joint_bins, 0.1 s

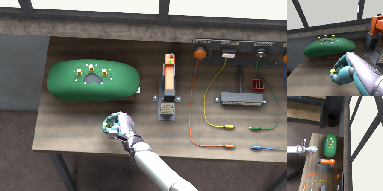R joints 73 88 51 108 -56 -6 13, 522 -28 69, 14 69 -71, 99 -16 4, 3, tips 15 33 125, 16 58 125, 7 44 73, -10 40 65, -22 39 58. Torso joints 827. Camera -95 -200 1649, 42 3 -90, 9 -100 1

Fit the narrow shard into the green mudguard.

108 109 118 137 163 103 133 3 128 128 128 128 128 128 128 128 128 128 128 128 128 128 128 127
